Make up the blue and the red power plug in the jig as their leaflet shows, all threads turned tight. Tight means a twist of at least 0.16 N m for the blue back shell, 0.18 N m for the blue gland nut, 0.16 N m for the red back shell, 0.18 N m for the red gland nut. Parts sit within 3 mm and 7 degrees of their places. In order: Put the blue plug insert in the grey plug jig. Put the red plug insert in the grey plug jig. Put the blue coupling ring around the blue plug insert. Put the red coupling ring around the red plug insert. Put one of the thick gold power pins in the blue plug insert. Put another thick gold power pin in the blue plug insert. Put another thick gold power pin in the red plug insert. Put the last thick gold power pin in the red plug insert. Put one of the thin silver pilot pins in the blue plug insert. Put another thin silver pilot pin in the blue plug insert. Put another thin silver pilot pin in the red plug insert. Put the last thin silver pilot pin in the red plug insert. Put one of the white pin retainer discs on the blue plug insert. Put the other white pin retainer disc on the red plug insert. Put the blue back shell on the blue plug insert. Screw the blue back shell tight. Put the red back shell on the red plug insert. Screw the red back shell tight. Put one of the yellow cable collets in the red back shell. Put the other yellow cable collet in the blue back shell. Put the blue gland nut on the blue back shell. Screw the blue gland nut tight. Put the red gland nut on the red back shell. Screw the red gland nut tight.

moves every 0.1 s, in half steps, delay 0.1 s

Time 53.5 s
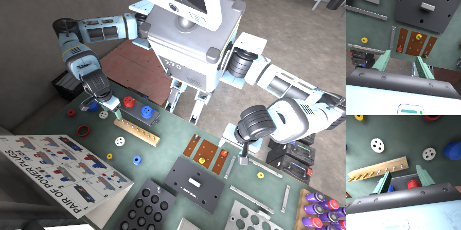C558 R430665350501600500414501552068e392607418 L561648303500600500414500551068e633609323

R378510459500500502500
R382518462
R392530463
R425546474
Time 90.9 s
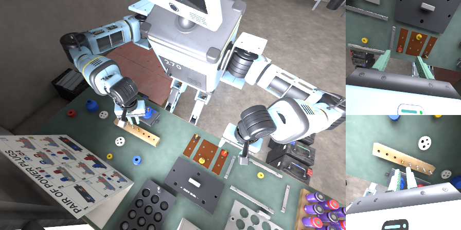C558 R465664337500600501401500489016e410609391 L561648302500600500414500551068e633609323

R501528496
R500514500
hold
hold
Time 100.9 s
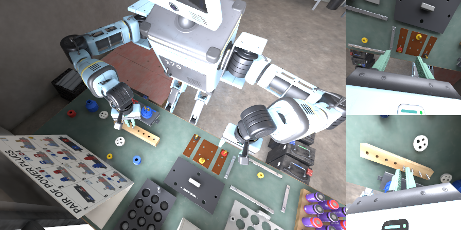C558 R459673341500600500401500489013e405614397 L561648303500600500414500551068e634609323

R498534500
R500518500
hold
hold
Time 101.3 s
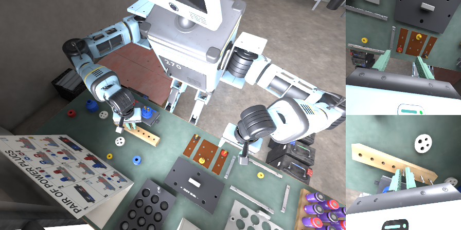C558 R459677341500600500401500489013e405617397 L561648303500600500414500551068e633609323

R500500500500500500487
hold
hold
hold
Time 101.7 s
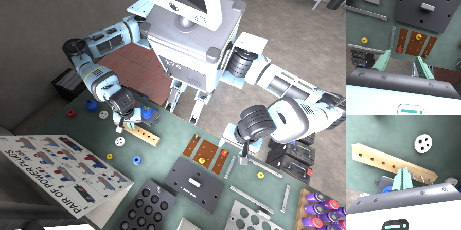C558 R459677341500600500401500489003e405617397 L561648303500600500414500551068e633609323

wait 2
R500480500
R500458500e498472502
R502442502e500462500
R507436509
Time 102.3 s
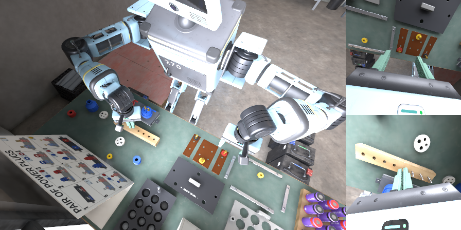C558 R459671341500600500401500489003e405612397 L561648303500600500414500551068e633609323

R519432535
R536434561
R545450583
R549474587502498500500e495480509
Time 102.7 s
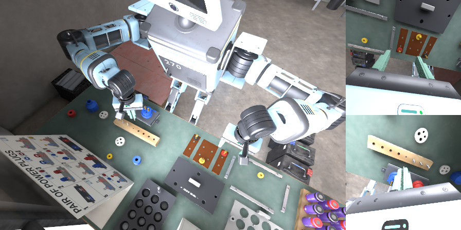C558 R464657350500600499401500489003e403605399 L561648303500600500414500551068e633609323

R536508563e497494504
R520528533
R507532511
R501524504
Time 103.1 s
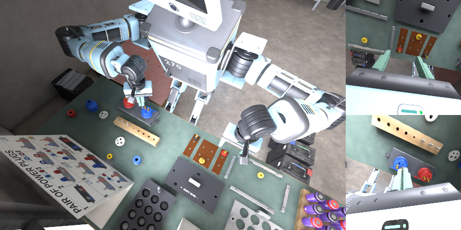C558 R471659362500600500401500488003e403606400 L561648303500600500414500551068e633609323

R500512500
hold
hold
hold
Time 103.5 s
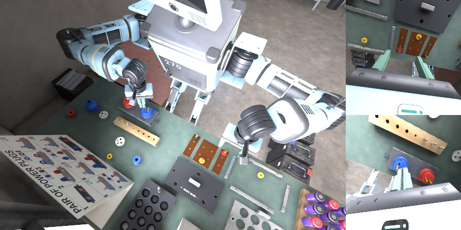C558 R470662362500600500401500488003e403607400 L561648303500600500414500551068e633609323

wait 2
R502504500
R502506500
R500506500
R500504500
R500504500
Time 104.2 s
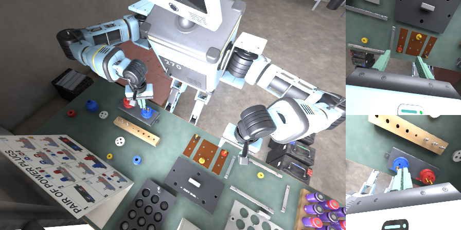C558 R471663362500600500401500488003e403608399 L561648303500600500414500551068e633609323

R500504500
R500504500
R500506500
R500508500
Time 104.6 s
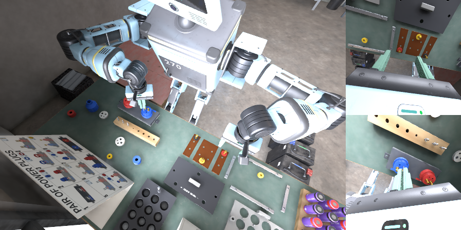C558 R471663362500600500401500488003e403608399 L561648303500600500414500551068e633609323

R500510500
R500510500
R500510500
R500510500
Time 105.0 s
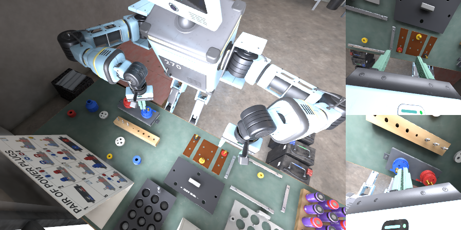C558 R471666362500600500401500488003e403609399 L561648303500600500414500551068e633609323

R500512500
R500510500
R500510500
R500510500
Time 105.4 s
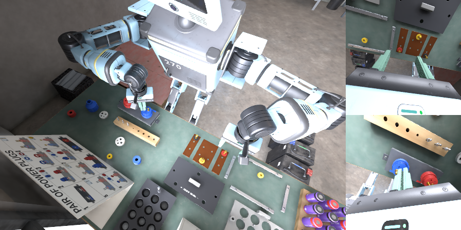C558 R471668362500600500401500488003e403611399 L561648303500600500414500551068e633609323

R500510500
R500510500
R500512500
R500510500
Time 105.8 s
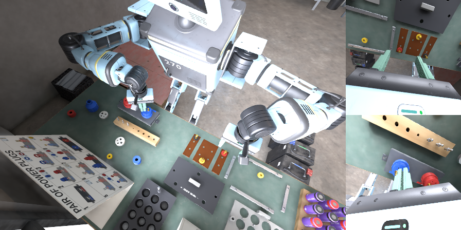C558 R471670362500600500401500488003e403612399 L561648303500600500414500551068e633609323

R500508500
R500506500
R500504500
R500502500
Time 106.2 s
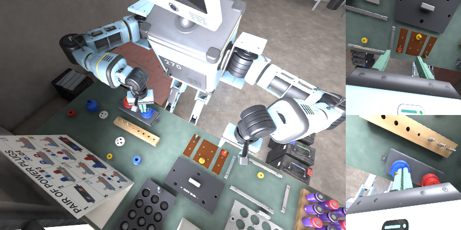C558 R471672362500600500401500488003e403613399 L561648303500600500414500551068e633609323

hold
hold
R500500500500500500510
R500500500500500500508
hold
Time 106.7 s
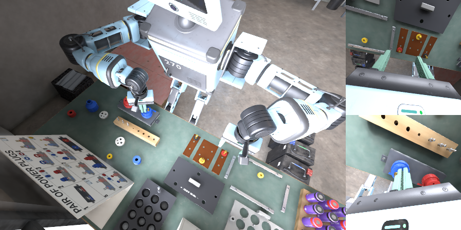C558 R471672362500600500401500488011e403613399 L561648303500600500414500551068e633609323

hold
hold
hold
R496476497
R487454488500500500503
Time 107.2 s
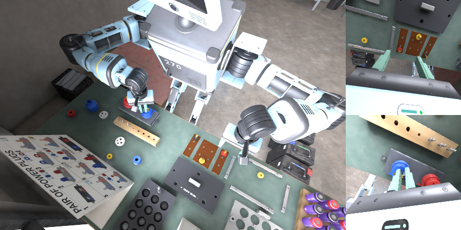C558 R470670362500600500401500488011e403612399 L561648303500600500414500551068e633609323

R462452465
R438464439500502500500e487478518
R423476427e492484513
R427492431e495496507
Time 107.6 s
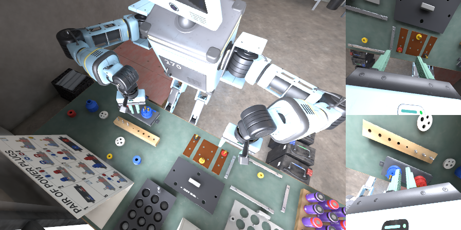C558 R459662350500600500401500489014e401608402 L561648303500600500414500551068e634609323

R450516455
R478534481
R495534495
R498522498
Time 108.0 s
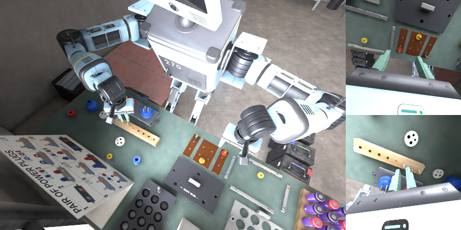C558 R452667344500600500401500489014e401611402 L561648303500600500414500551068e633609323

R500510500
hold
hold
hold
hold
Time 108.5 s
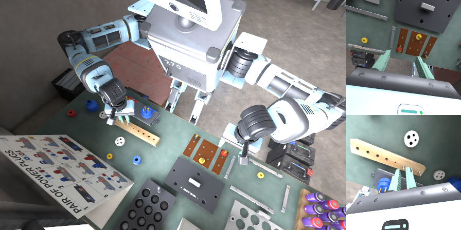C558 R452668344500600500401500489014e401611402 L561648303500600500414500551068e633609323

R500522500
R500542500
R500546500
R500534500
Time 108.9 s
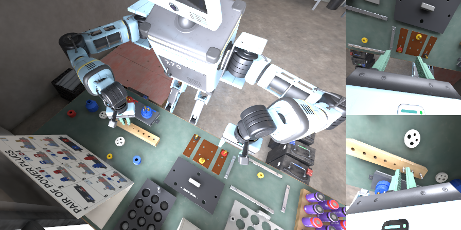C558 R452675344500600500401500489014e401615402 L561648303500600500414500551068e633609323

R500518500
R500506500
hold
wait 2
R500500500500500500486
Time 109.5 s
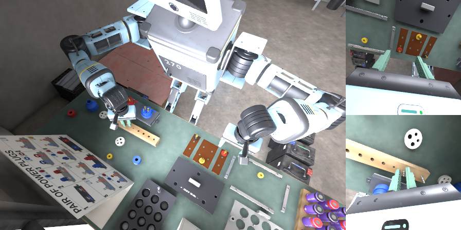C558 R452677344500600500401500489014e401617402 L561648303500600500414500551068e633609323

hold
hold
hold
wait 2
R500478500
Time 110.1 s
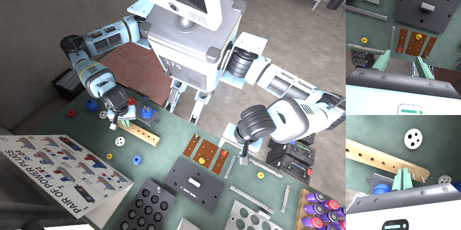C558 R452677344500600500401500489003e401617402 L561648303500600500414500551068e633609323

R502456500e500472500
R504440503e500462500
R511434508
R537432527
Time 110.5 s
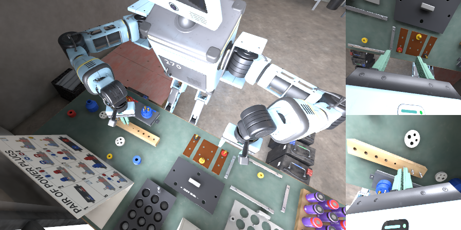C558 R453668345500600500401500489003e401610402 L561648303500600500414500551068e633609323

R564434545
R583452558
R587476560e522478475
R563508545e519490478
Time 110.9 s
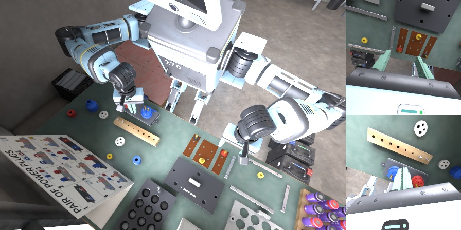C558 R467656355499600500401499489003e404604399 L561648303500600500414500551068e633609323

R535530525e508512487
R515534510e503518492
R504524503
R500510500
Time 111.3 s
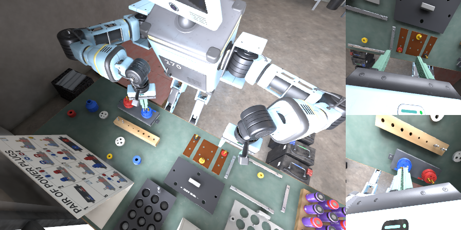C558 R474661360500600500401500489003e406606396 L561648303500600500414500551068e633609323

hold
hold
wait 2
R500502500
R498506500
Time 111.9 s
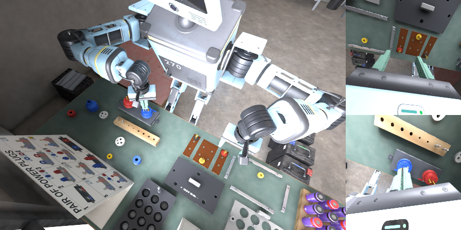C558 R474662360500600500401500489003e406606396 L561648303500600500414500551068e633609323

R498506500
R500504500
hold
R500502500
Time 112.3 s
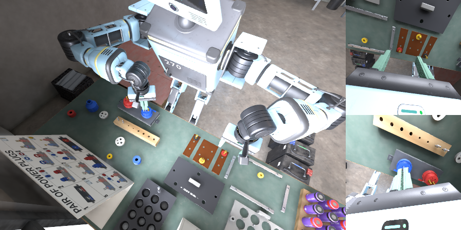C558 R474663360500600500401500489003e405607396 L561648303500600500414500551068e633609323

R500504500
R500504500
R500504500
R500504500
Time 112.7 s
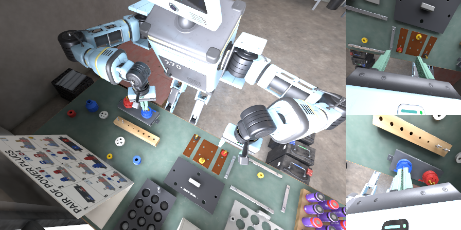C558 R474664360500600500401500489003e405607396 L561648303500600500414500551068e633609323

R500506500
R500508500
R500500500
R500494500
